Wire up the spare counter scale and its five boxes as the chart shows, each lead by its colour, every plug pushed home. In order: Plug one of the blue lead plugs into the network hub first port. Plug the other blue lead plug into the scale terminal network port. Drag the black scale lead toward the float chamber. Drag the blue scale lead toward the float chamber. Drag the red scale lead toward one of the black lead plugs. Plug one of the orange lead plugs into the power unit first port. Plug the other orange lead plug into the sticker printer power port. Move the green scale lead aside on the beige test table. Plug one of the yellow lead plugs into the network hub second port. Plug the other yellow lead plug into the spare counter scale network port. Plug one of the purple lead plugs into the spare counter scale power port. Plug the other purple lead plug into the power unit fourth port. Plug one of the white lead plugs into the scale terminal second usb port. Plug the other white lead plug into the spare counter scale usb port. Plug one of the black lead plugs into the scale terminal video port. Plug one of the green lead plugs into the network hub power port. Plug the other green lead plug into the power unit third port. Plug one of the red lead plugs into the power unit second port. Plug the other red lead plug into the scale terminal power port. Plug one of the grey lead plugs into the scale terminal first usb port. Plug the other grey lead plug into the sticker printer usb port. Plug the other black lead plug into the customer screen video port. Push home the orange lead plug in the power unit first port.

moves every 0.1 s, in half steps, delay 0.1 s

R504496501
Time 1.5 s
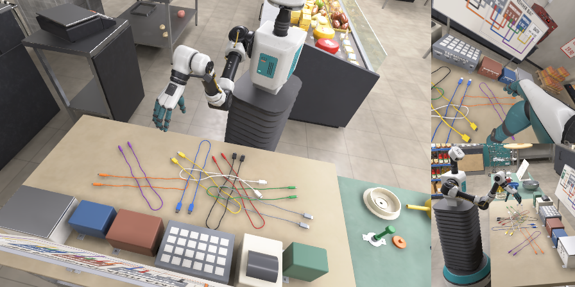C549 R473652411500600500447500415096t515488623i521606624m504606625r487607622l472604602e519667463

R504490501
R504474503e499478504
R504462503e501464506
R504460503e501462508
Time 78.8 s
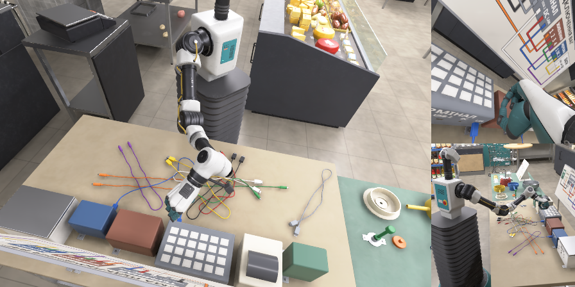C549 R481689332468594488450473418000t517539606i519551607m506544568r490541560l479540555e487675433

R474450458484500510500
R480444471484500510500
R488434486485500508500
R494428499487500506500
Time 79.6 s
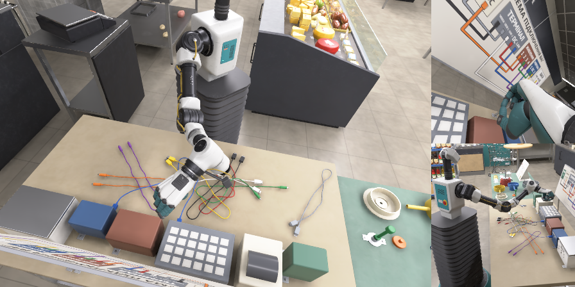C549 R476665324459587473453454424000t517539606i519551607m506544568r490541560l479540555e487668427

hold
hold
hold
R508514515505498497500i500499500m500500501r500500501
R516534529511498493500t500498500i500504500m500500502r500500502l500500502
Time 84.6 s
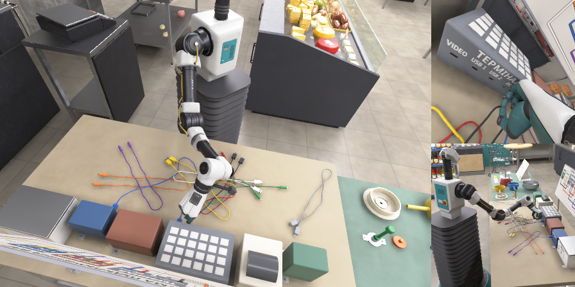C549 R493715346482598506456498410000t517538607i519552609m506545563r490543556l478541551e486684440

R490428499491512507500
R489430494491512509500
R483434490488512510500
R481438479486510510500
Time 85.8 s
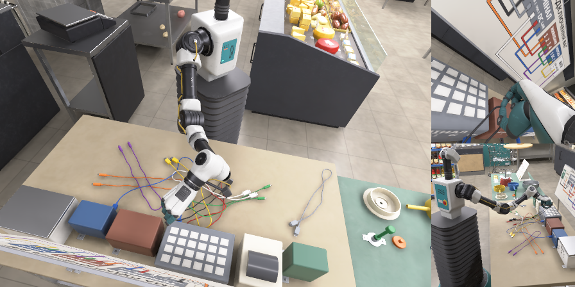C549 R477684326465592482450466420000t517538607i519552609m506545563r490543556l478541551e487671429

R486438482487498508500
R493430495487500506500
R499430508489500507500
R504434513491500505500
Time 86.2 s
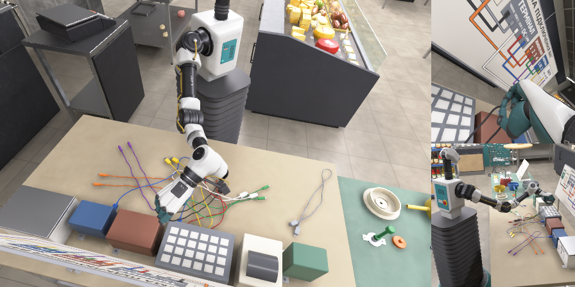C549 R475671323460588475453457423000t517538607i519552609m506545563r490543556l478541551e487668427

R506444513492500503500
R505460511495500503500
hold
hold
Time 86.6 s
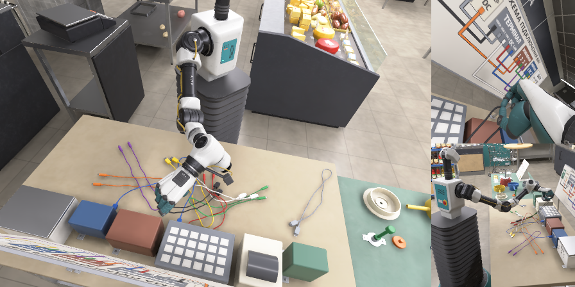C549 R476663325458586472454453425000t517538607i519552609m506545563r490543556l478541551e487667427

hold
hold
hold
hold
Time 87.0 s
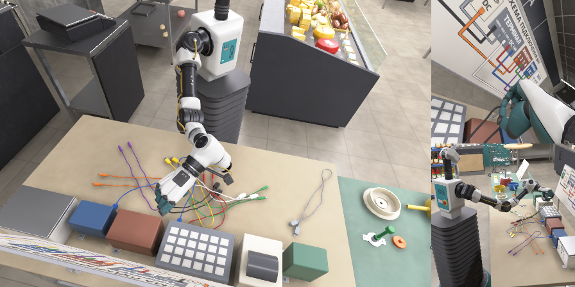C549 R476663325458586472454453425000t517538607i519552609m506545563r490543556l478541551e487667427

R508482515498498500500
R518470527
R527456538498496502500
R534448545495494503500
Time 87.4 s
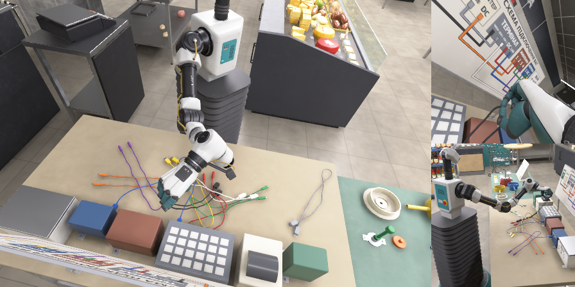C549 R478660328459586471455452424000t517538607i519552609m506545563r490543556l478541551e488668428

R535442551495492503500
R537444554496494501500
R537446554496494501500
R541446556496492501500
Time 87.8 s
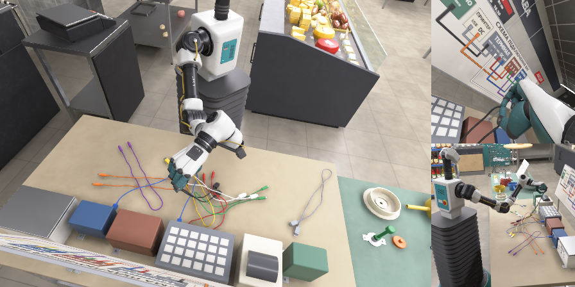C549 R486649337459584466460449424000t517538607i519552609m506545563r490543556l478541551e491671430

R540450558495492503500
R540452558495492503500
R542456560496492501500
R542460562496492501500
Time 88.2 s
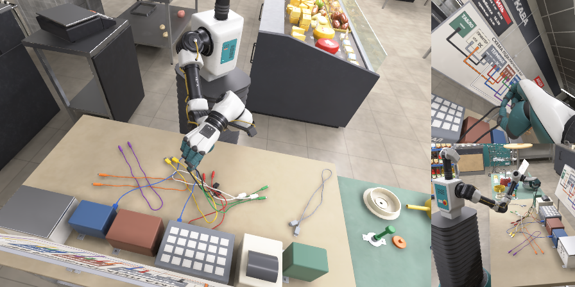C549 R495638350459582460466445423000t517538607i519552609m506545563r490543556l478541551e500673433

R544466563495492503500
R544470563495492503500
R545474565494492501500
R547478567494492501500
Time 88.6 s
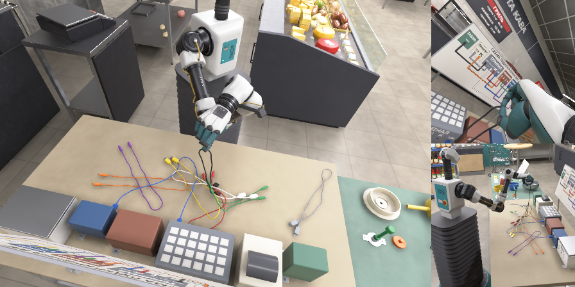C549 R505633362461580454472442424000t517538607i519552609m506545563r490543556l478541551e511675439

R547482567494492501500
R545486565496492501500
R537490554496494501500
R527492540498496502500
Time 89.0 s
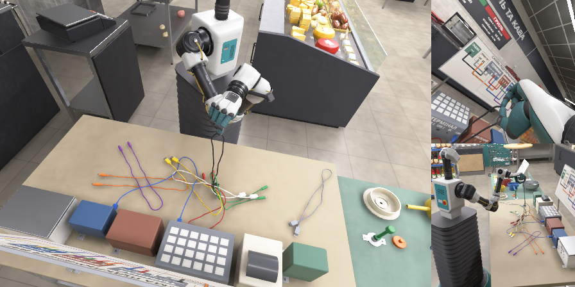C549 R513630374462578450476439424000t517538607i519552609m506545563r490543556l478541551e521677447

R515494522
R505496509500498500500
hold
hold
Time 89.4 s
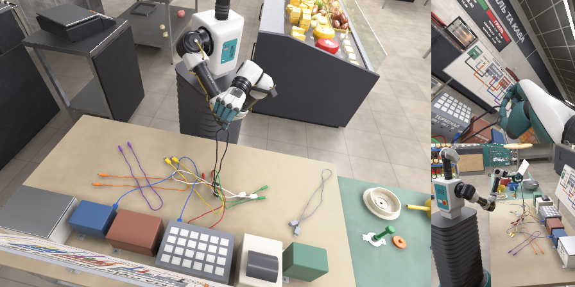C549 R516630377463577448478438424000t517538607i519552609m506545563r490543556l478541551e526678452

hold
R501482504498498500500
R501468504496496499500
R501454506496496501500
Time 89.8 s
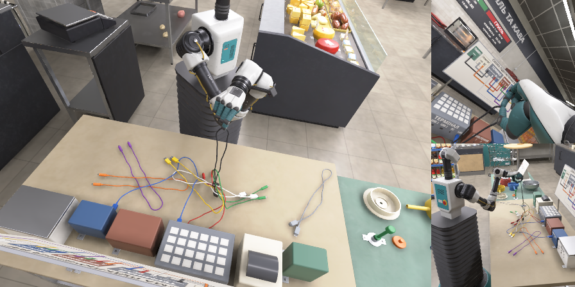C549 R516628377463577447478438425000t517538607i519552609m506545563r490543556l478541551e526677451

R503448507
R503444507498498500500
R501444504498496500500
R501446504
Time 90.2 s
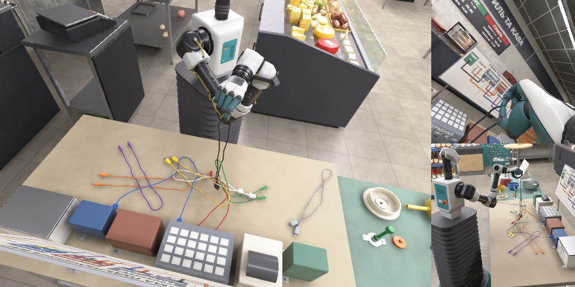C549 R516618377464576445480437425000t517538607i519552609m506545563r490543556l478541551e530671448

R501444506496498501500
R501444506496498501500
R501444506
R501444504498496500500
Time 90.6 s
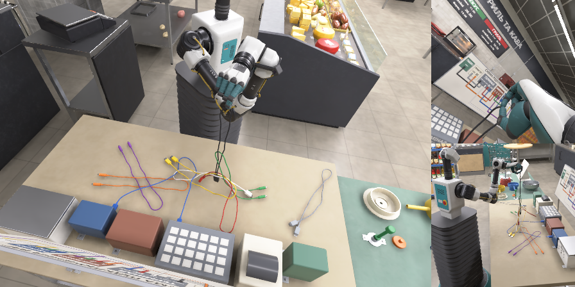C549 R517606378465574443482435426000t517538607i519552609m506545563r490543556l478541551e533660443

R503446507496496499500
R501450506496496499500
R501456506496496501500
R501470504
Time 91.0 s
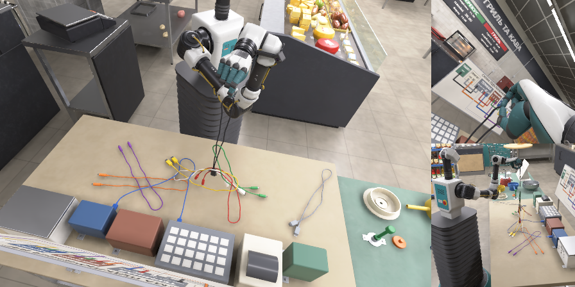C549 R517597378466573441484433427000t517538607i519552609m506545563r490543556l478541551e535653441

hold
R501494504
hold
hold
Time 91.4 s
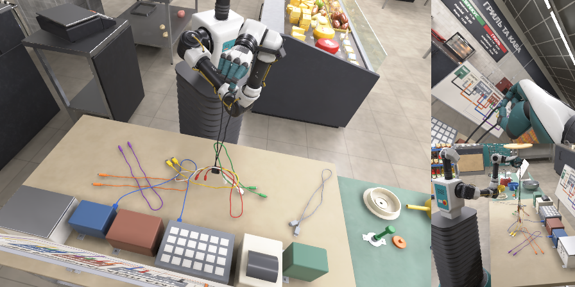C549 R517595378466573440485433427000t517538607i519552609m506545563r490543556l478541551e536652440

hold
hold
hold
hold
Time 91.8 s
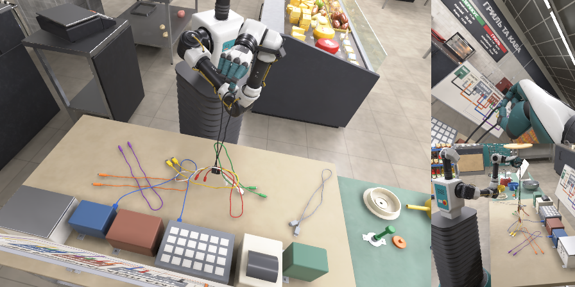C549 R517595378466573440485433427000t517538607i519552609m506545563r490543556l478541551e536652440

hold
hold
hold
hold
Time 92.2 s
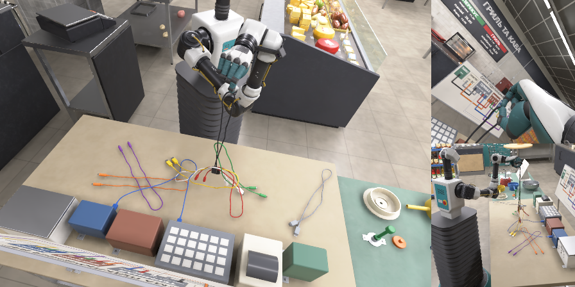C549 R517595378466573440485433427000t517538607i519552609m506545563r490543556l478541551e536652440

hold
hold
hold
hold
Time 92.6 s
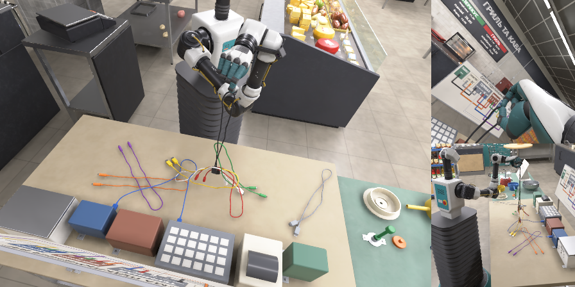C549 R517595378466573440485433427000t517538607i519552609m506545563r490543556l478541551e536652440

hold
hold
hold
hold
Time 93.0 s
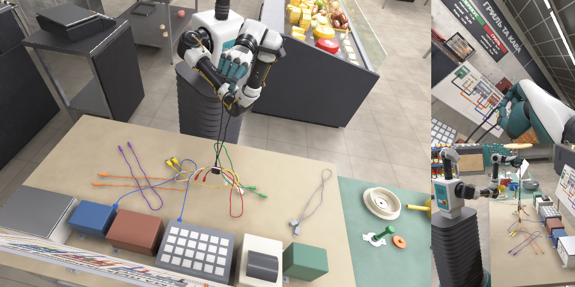C549 R517595378466573440485433427000t517538607i519552609m506545563r490543556l478541551e536652440

R509504507500492498500
R519514511499484496500
R528522514499478494500
R532524515501474494500
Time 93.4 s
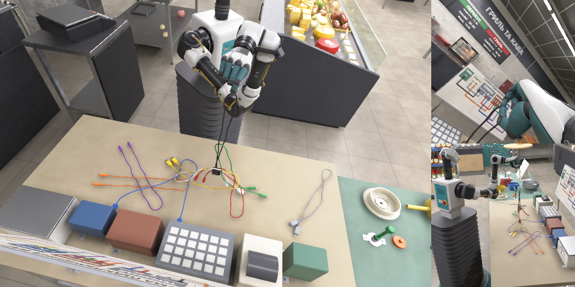C549 R520598378472573438489433427000t517538607i519552609m506545563r490543556l478541551e536653442

R534524515501472492500
R534526515501472492500
R534524515501472492500
R536522515501472494500
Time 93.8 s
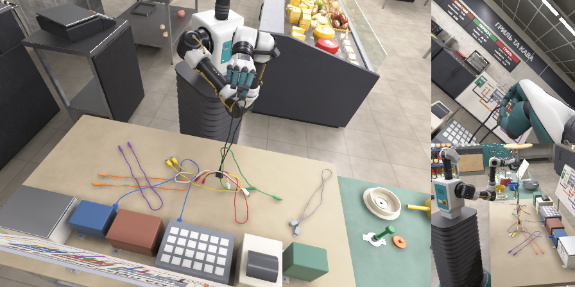C549 R527604381488574434500434425000t517538607i519552609m506545563r490543556l478541551e538658446

R536518517501472494500
R536518517501472492500
R534514515501472492500
R532512515503472492500
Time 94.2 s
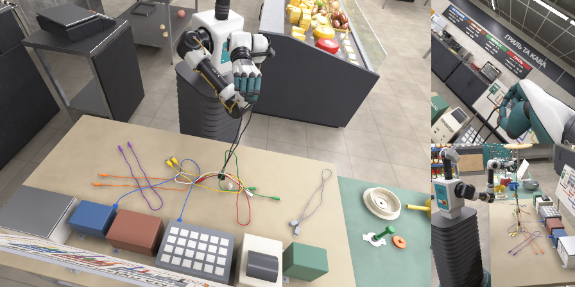C549 R536609383508575434513434426000t517538607i519552609m506545563r490543556l478541551e538663450

R532510515503472492500
R534508515503470492500
R536506515503470494500
R536504515503472494500
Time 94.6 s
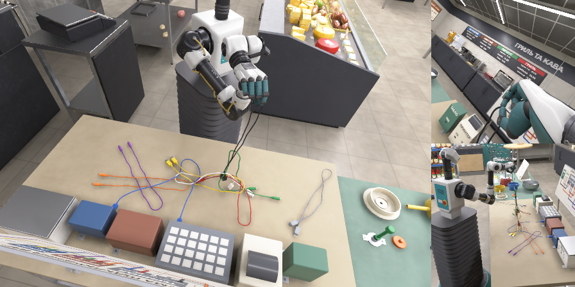C549 R543611385522576438524434428000t517538607i519552609m506545563r490543556l478541551e536665449

R534502515503472492500
R534502515503472492500
R534500515505472493500
R534498515505472495500
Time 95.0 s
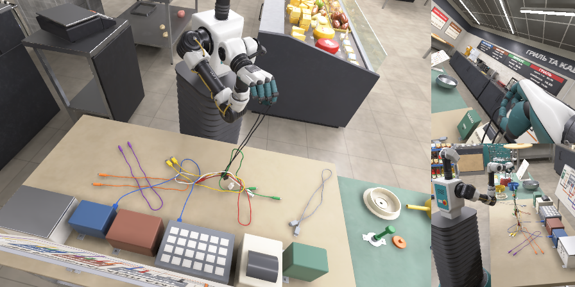C549 R552613388539576447536435433000t517538607i519552609m506545563r490543556l478541551e531667446

R536498515505472495500
R536498515505472495500
R536498515505472493500
R534496515505472493500
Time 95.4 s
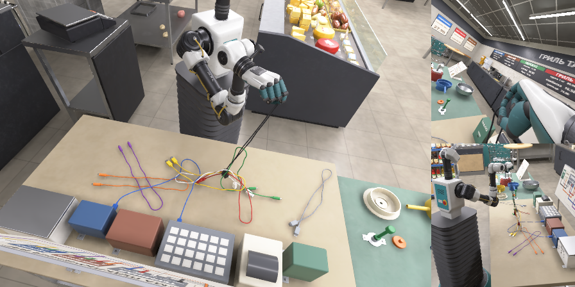C549 R559613391550576458545436438000t517538607i519552609m506545563r490543556l478541551e527668444

R528496514505476495500
R523496511503482496500
R515496508500488498500
hold
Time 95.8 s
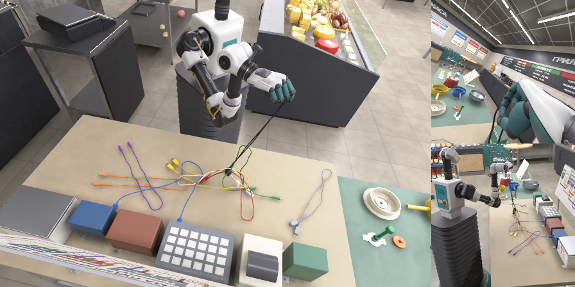C549 R564613393558575468552436444000t517538607i519552609m506545563r490543556l478541551e522669440

hold
R499496504500500498500
hold
hold
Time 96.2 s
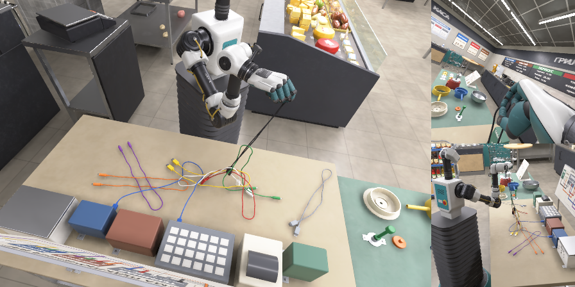C549 R565613393559575469553435445000t517538607i519552609m506545563r490543556l478541551e521669440

hold
hold
R519504509500496502500
R536512515500490502500
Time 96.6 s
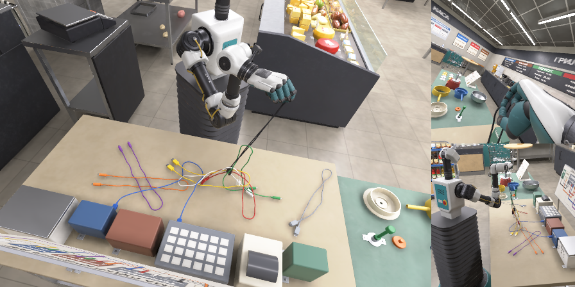C549 R566613393559575469553436445000t517538607i519552609m506545563r490543556l478541551e522669440

R557520522500484502500
R567524526497480504500
R573528526497478504500
R573530526497476504500
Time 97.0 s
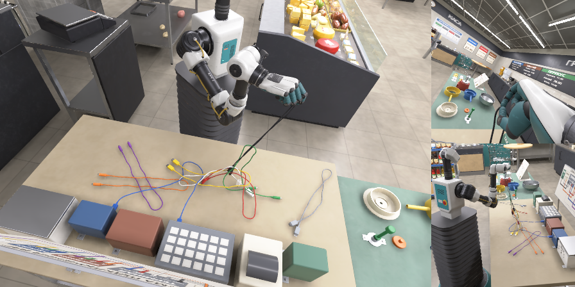C549 R579619397561576476562436453000t517538607i519552609m506545563r490543556l478541551e530671448

R573532524497476504500
R572536522497478504500
R572538520497478504500
R570540520497476504500
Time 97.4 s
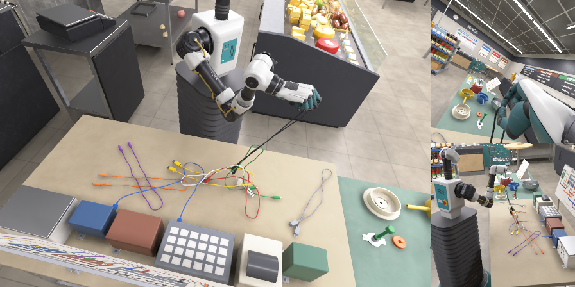C549 R592626401561577484569438464000t517538607i519552609m506545563r490543556l478541551e534672454

R568542518498476502500
R566546515498476502500
R565548513496476501500
R565550513495476503500
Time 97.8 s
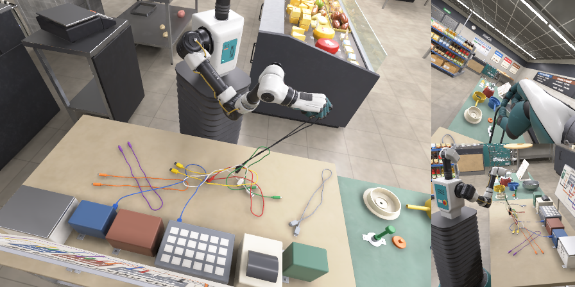C549 R608637404562579495576439480000t517538607i519552609m506545563r490543556l478541551e537672458

R561554513495476503500
R559554512496476501500
R557558512496476501500
R555558514496476501500
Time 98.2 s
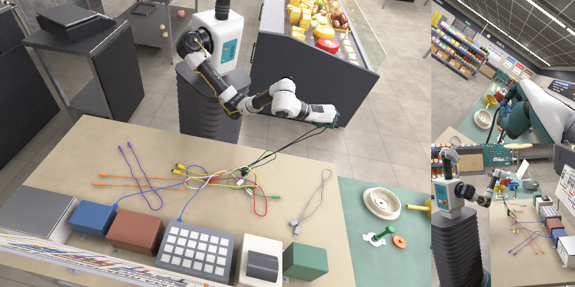C549 R619648406560580502580440493000t517538607i519552609m506545563r490543556l478541551e538672459

R553560513496476501500
R551562513496476501500
R549564511496476501500
R545564510496478501500
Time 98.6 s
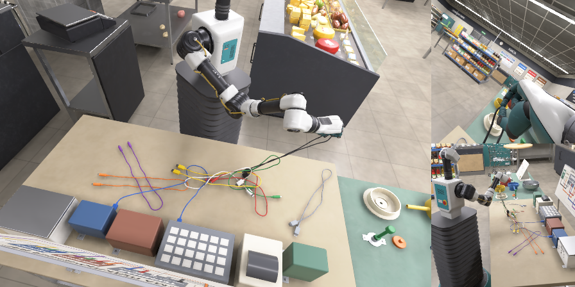C549 R630661409558581511581441509000t518538607i519552609m506545563r490543556l478541551e539669457

R543564510496480501500
R541562510496482499500
R533552509496484499500
R523540507496488499500
